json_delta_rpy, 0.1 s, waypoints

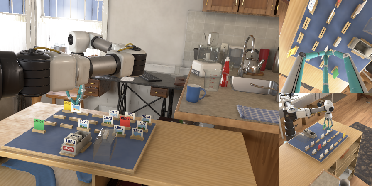R 484 -511 128, 1 0 -100, -70 72 -1, 0, tips 0 -8 199, 4 3 199, -4 3 199. Base. Camera -772 -22 561, 80 -54 -27, -54 -84 8

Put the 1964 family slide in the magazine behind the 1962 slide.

{"arm": {"position": {"x": -89.6, "y": 31.1, "z": -0.1}, "rotation": {"roll": -0.6, "pitch": 0.8, "yaw": 0.2}, "grip": 0.06, "thumb": {"thumb_x": 0.0, "thumb_y": 13.9, "thumb_z": -5.1}, "index": {"index_x": -16.2, "index_y": -10.7, "index_z": -8.3}, "middle": {"middle_x": 16.0, "middle_y": -10.7, "middle_z": -8.3}}, "base": {"forward": -0.1, "left": 0.0, "turn_left": 0.0}}
